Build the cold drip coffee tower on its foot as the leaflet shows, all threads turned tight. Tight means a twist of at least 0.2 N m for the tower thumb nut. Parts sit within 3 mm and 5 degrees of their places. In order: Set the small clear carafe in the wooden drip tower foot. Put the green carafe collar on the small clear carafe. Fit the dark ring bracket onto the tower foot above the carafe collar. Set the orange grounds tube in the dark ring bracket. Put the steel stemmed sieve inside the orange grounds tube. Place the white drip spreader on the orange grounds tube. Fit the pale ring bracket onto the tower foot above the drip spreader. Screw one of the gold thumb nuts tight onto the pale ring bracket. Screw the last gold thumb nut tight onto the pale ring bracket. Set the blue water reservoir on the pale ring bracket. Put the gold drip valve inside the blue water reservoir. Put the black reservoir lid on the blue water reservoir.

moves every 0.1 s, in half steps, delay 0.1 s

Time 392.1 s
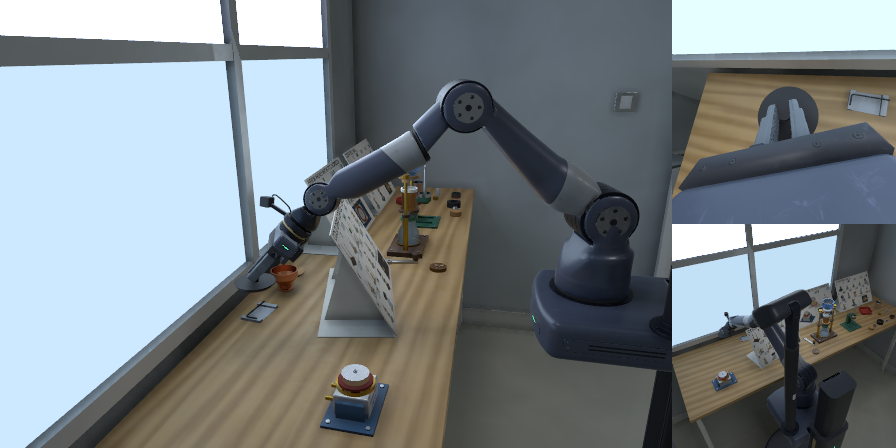C519 R451611501430571497496500600018e564525498

R560442577500512497500
R562450581500512497500
R560452583500512500500
R561452586500512500500
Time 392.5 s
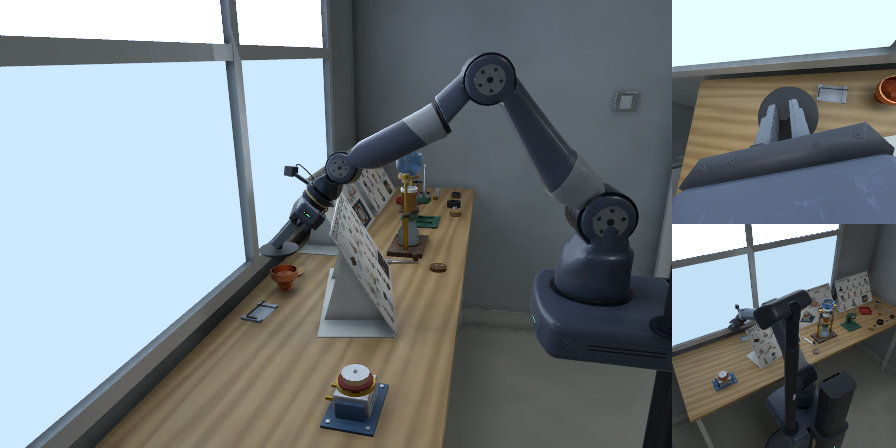C519 R463599518430572503505500600018e576514504

R562454584500512500500
R562454584500514500500
R562454584500512500500
R562454584501512499500
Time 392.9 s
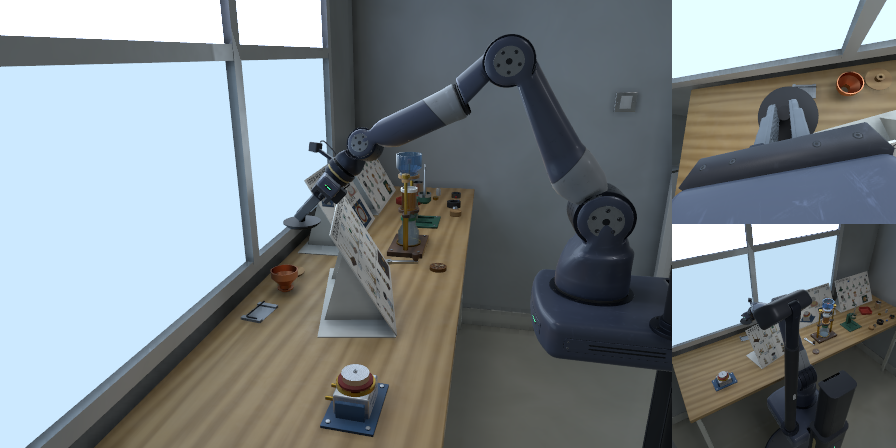C519 R475591534431571509513500599018e585508507

R560454583501512499500
R560454583500512500500
R560456583500512500500
R562454581500512500500
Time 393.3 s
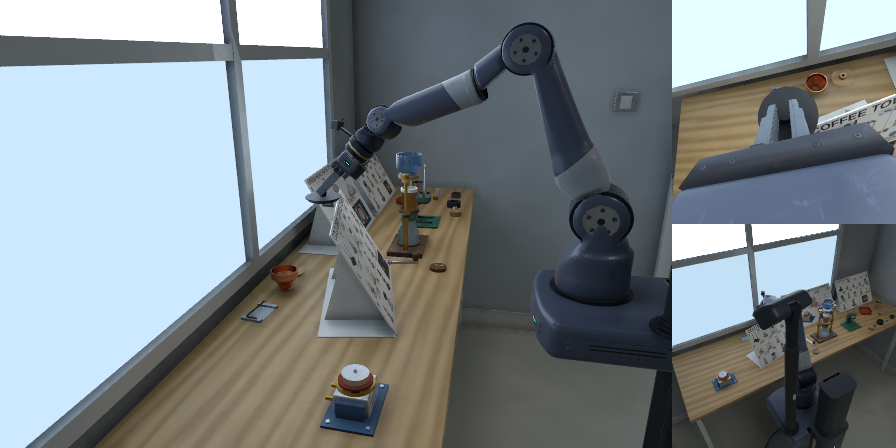C519 R489580555432572515522500597018e598503511

R562454581500512500500
R560454583500514500500
R560454583500514500500
R560454583501512499500
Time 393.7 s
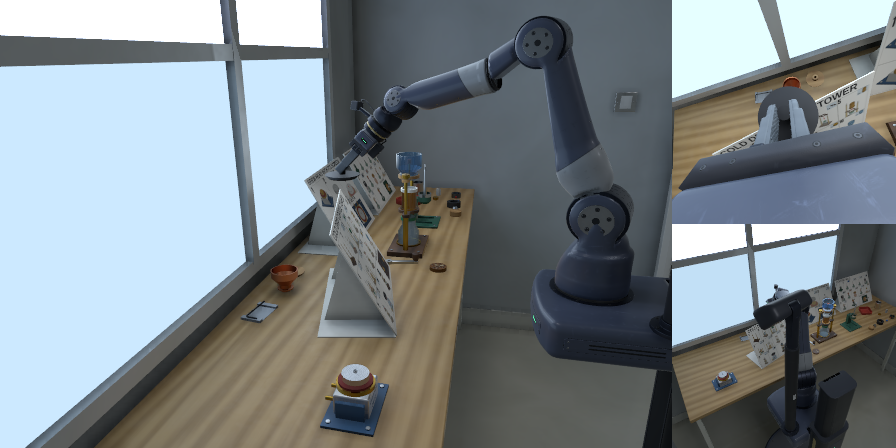C519 R500571571433572521531501595018e604501513

R560454583501512499500
R560456583500512500500
R563456583500512500500
R563458583500512500500
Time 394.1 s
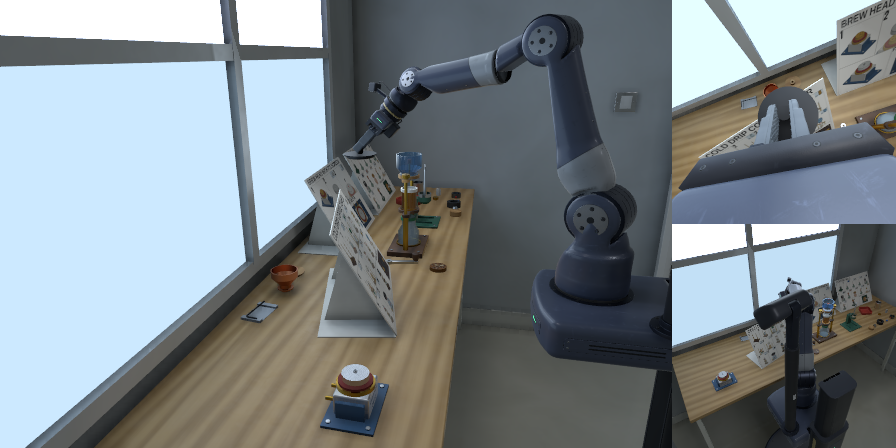C519 R515560591436572527540500592018e610500516

R563468585501514501500
R565478587500514500500
R568488587500514500500
R568498587501514499500
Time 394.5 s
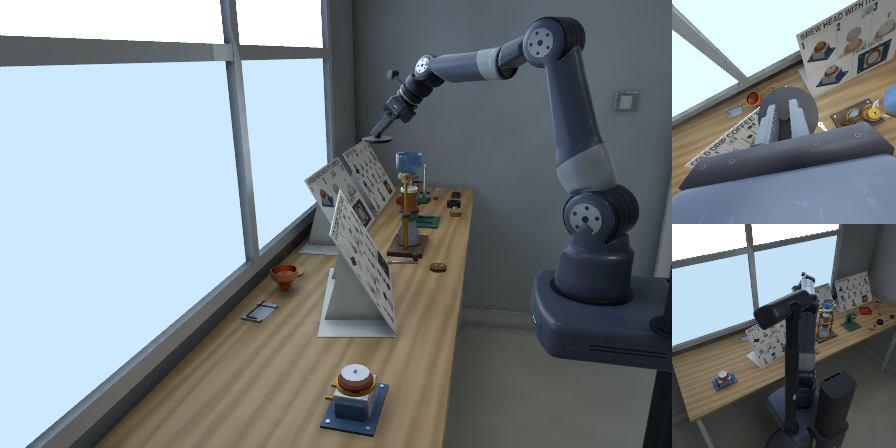C519 R529555610439572533549501587018e612501522

R570510586501514499500
R567520584500512500500
R567532581501512501500
R567538578501512501500
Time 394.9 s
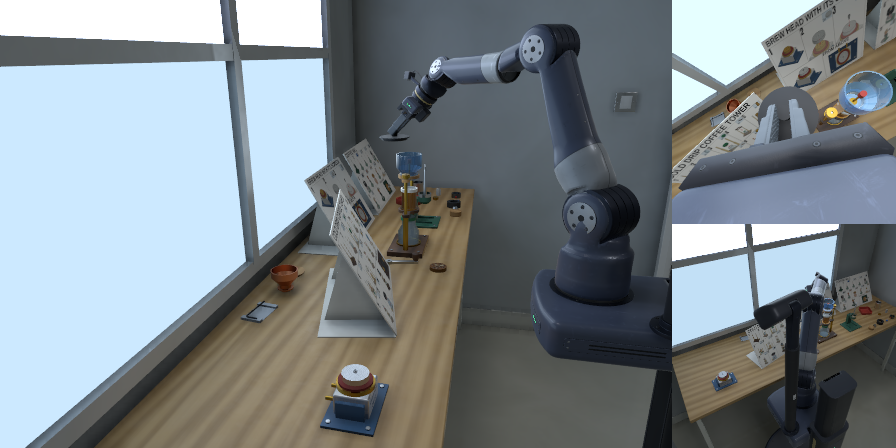C519 R543559629442572539556500583018e614504531

R558540567500512500500
R550536558500510500500
R536526540501508499500
R524516527
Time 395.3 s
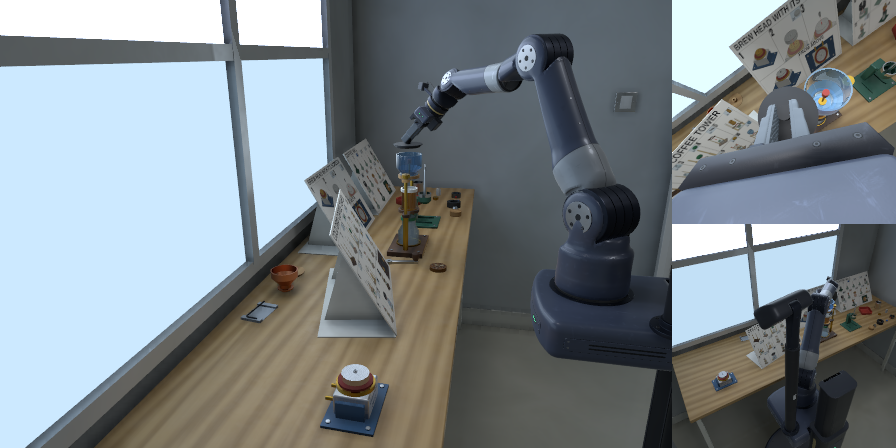C519 R553567642445572543562501579018e615508538

R511506512
hold
hold
hold
hold
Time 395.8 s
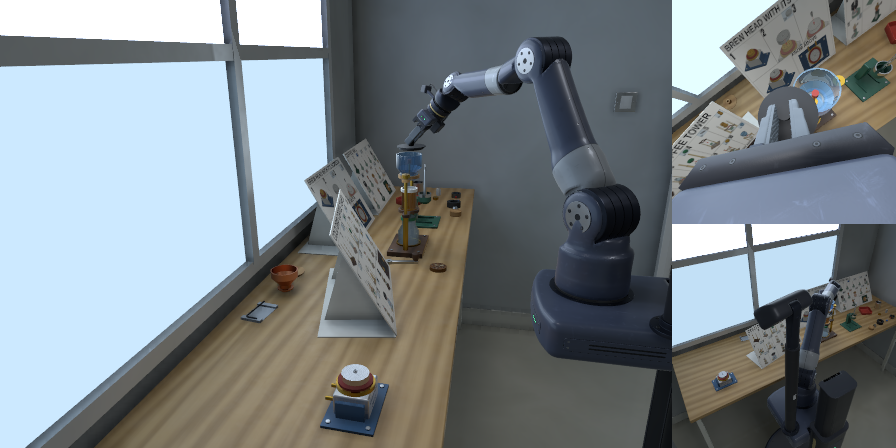C519 R555568644446572544563500578018e616509541

hold
R498500496
hold
R500498497
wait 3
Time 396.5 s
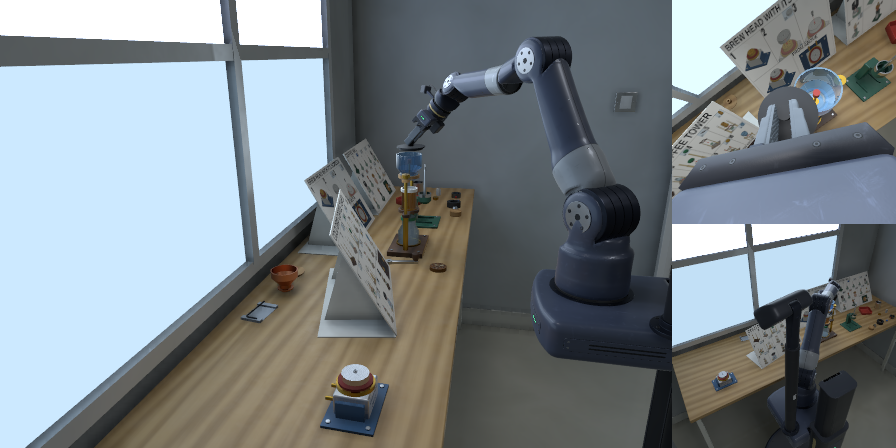C519 R555568644446572544563500578018e615509540

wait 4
R502502515
R504506535
R506512556
R507514568
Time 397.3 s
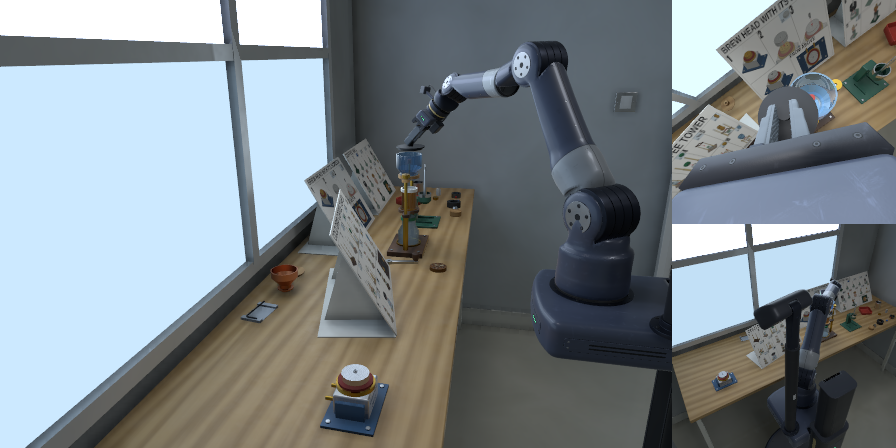C519 R555570651446572544563500578018e615514547

R507516562500502503500
R506514548
R503514527
R501514508
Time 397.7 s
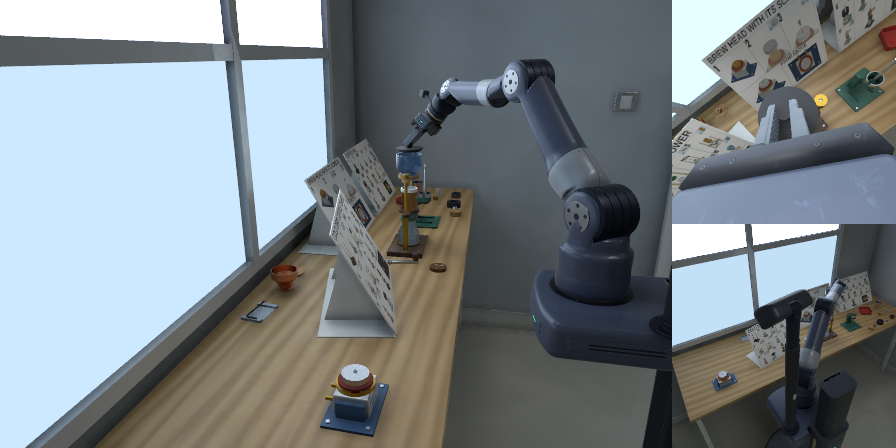C519 R556574662446572544563501577018e614522556

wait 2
R500498497
hold
R501500499
R501504499500498497500
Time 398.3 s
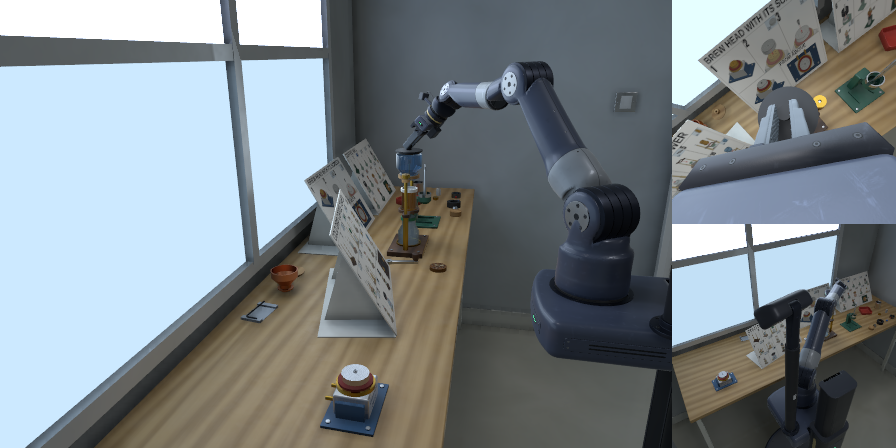C519 R556575662446571544563501577018e613522556

R500506497
R500508497
R500508497
R501508499
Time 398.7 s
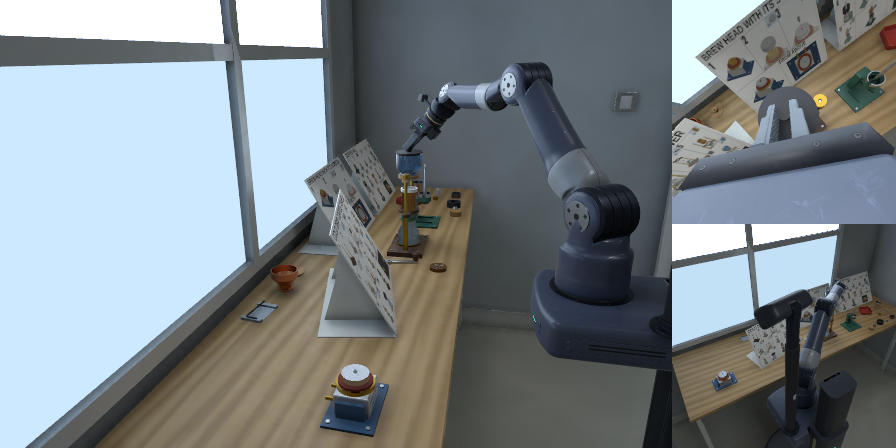C519 R556576662446572543563500578018e613523557

R500506497
hold
hold
R501502499499500499514
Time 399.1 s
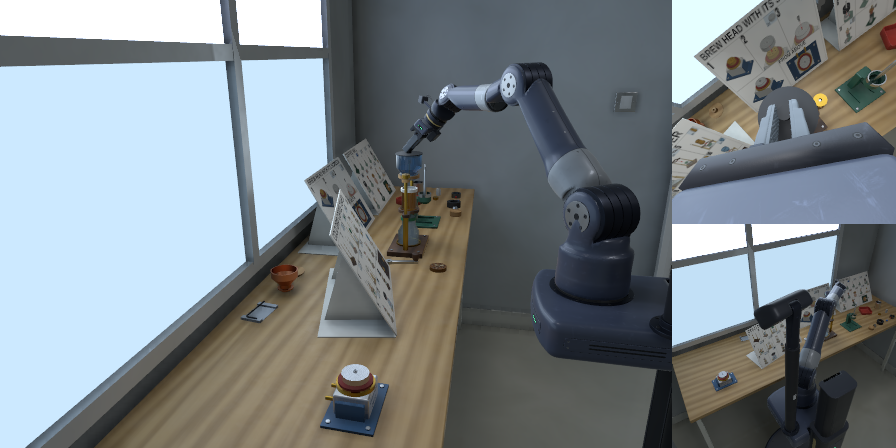C519 R556577662446572544563500578018e613523557

R501500499
hold
hold
hold
hold
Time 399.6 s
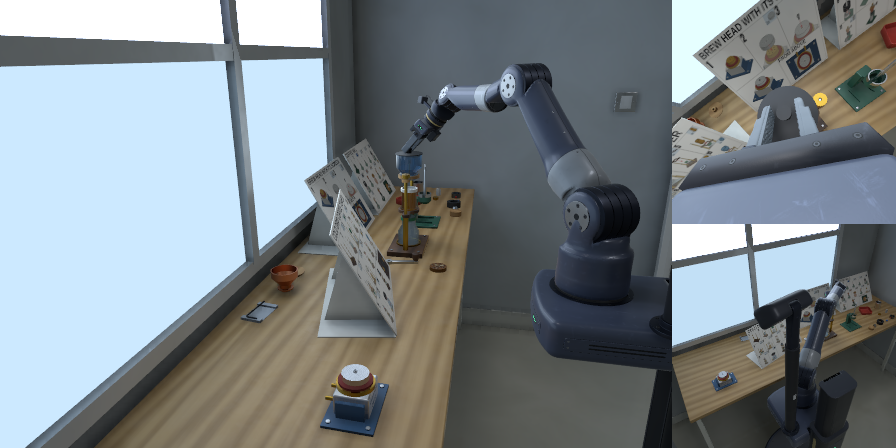C519 R556578662446572543563500578032e613523557

R507484493
R512470487
R520462472
R527464457
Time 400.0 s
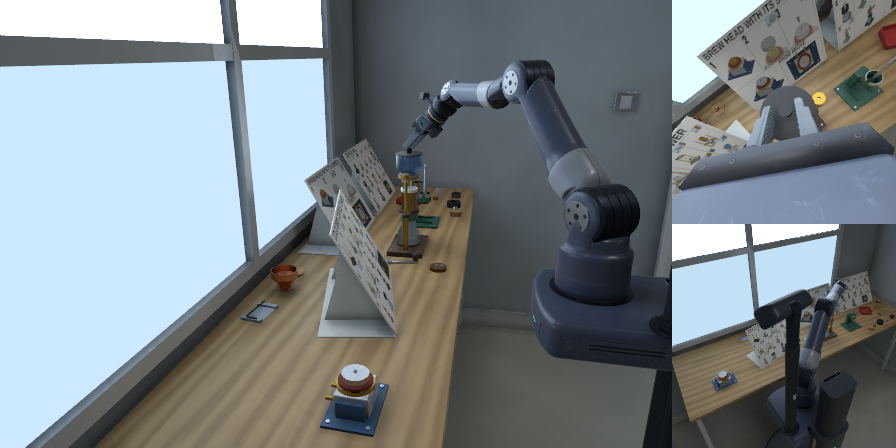C519 R558573660446572543563500578032e615519554

R532466443
R534470434
R533474430
R531476431
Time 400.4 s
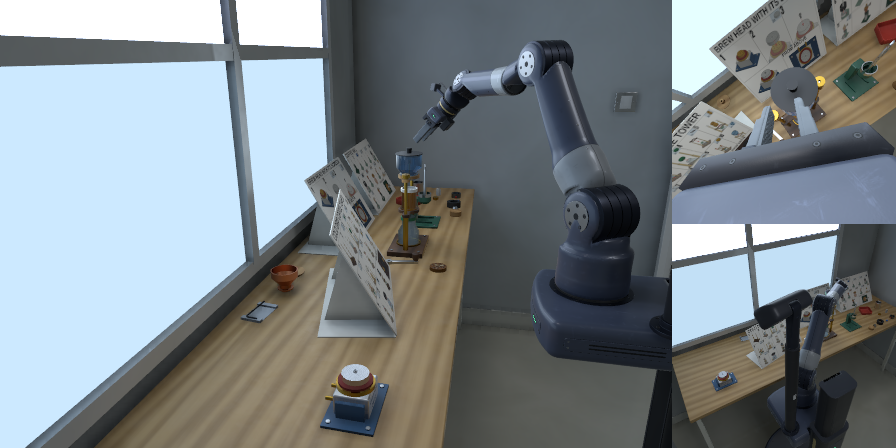C519 R565567648446572544563500578032e618511544

R529476437
R528478444
R520484459
R512490471
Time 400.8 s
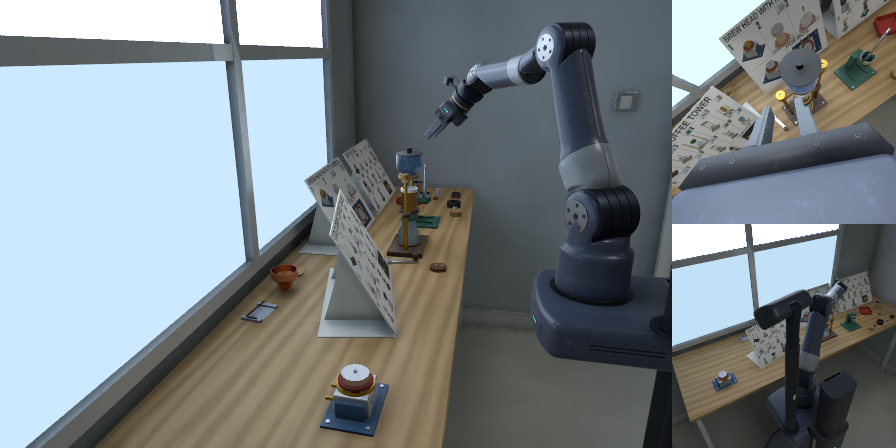C519 R571562636446572544563500578032e623503531

R505496486
hold
hold
hold
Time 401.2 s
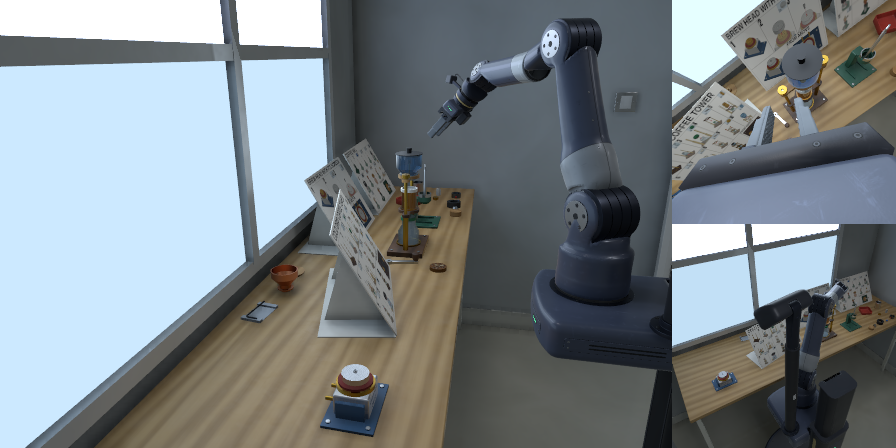C519 R572561633446572543563500578032e624501528

R501498499
hold
R503498500
hold
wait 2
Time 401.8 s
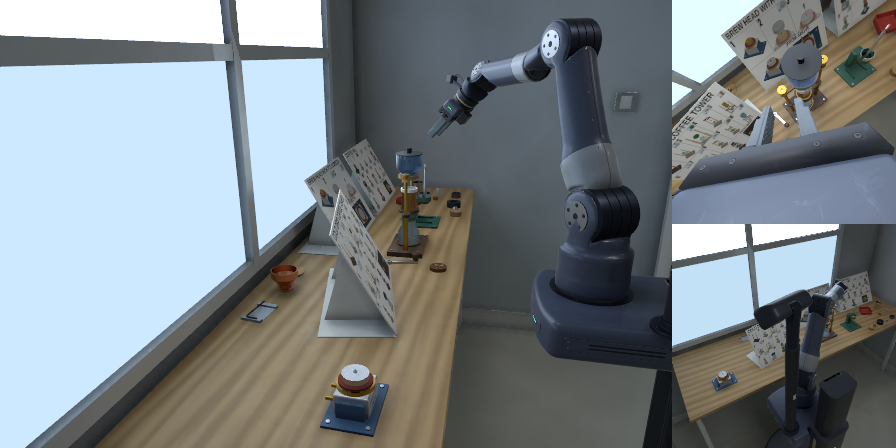C519 R572561633446572543563500578032e624501528

hold
hold
hold
hold
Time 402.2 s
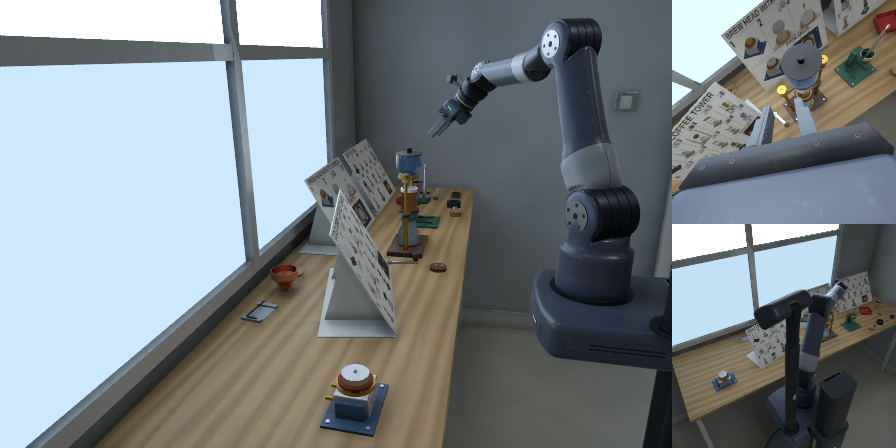C519 R572561633446572543563500578032e624501528

hold
hold
hold
hold
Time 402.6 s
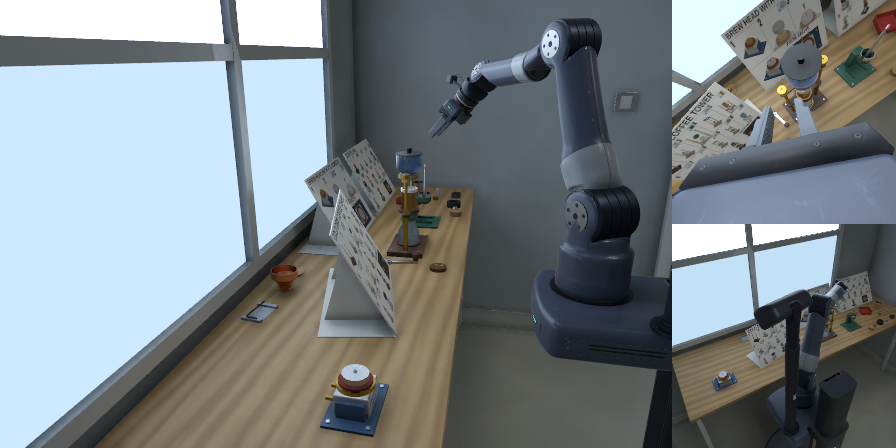C519 R572561633446572543563500578032e624501528

done
